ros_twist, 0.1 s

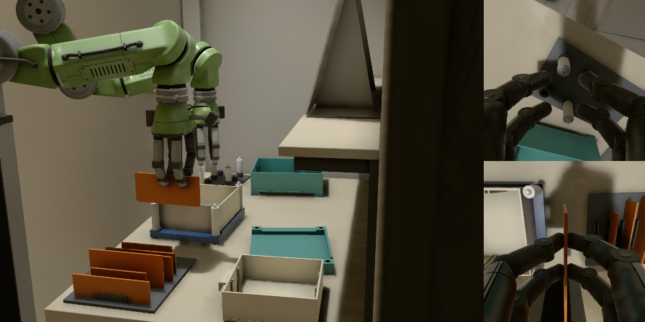R 423 -64 144, 0 -1 -100, -3 -100 1, 0, tips 18 -5 146, 18 8 146, -18 7 145, -18 -6 145. L 365 326 88, 0 0 -100, -40 92 0, 27, tips 19 22 146, 18 -21 146, -18 -21 146, -18 21 146. Base. Camera 794 -1053 447, -23 94 -25, 97 23 -2

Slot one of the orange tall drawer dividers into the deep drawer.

right_twist: {linear: {x: 0.040, y: 0.223, z: 0.019}, angular: {x: -0.04, y: -0.02, z: 0.00}}
right_gripper: {position: 0.000}
right_thumb: {thumb_x: 0.000, thumb_y: 0.000, thumb_z: 0.000}
right_index: {index_x: 0.000, index_y: 0.000, index_z: 0.000}
right_middle: {middle_x: 0.000, middle_y: 0.000, middle_z: 0.000}
right_ring: {ring_x: 0.000, ring_y: 0.000, ring_z: 0.000}
left_twist: {linear: {x: 0.000, y: 0.000, z: 0.000}, angular: {x: 0.00, y: 0.00, z: 0.00}}
left_gripper: {position: 0.027}
left_thumb: {thumb_x: 0.000, thumb_y: 0.000, thumb_z: 0.000}
left_index: {index_x: 0.000, index_y: 0.000, index_z: 0.000}
left_middle: {middle_x: 0.000, middle_y: 0.000, middle_z: 0.000}
left_ring: {ring_x: 0.000, ring_y: 0.000, ring_z: 0.000}
cmd_vel: {linear: {x: 0.000, y: 0.000}, angular: {z: 0.00}}
